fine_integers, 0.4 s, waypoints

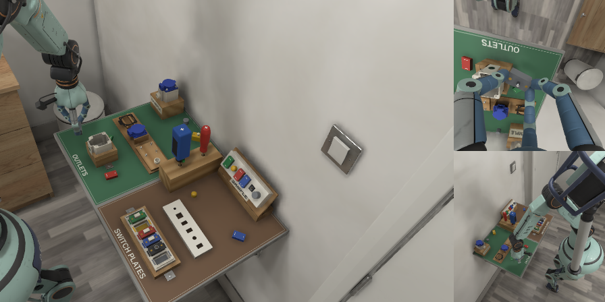R 274 331 906, 0 0 -100, 20 98 0, 28, tips 0 -46 147, 8 6 146, -8 6 146. Base. Camera 164 -578 1776, 42 53 -74, 86 -49 14
27399,33126,90609,3234,31233,60,2785,0,-4565,14673,843,567,14618,-826,557,14626,0,0,0

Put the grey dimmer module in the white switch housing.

28685,17231,93527,9283,30008,-64,1286,0,-3404,14471,457,-112,14274,-468,-109,14305,3,1,0
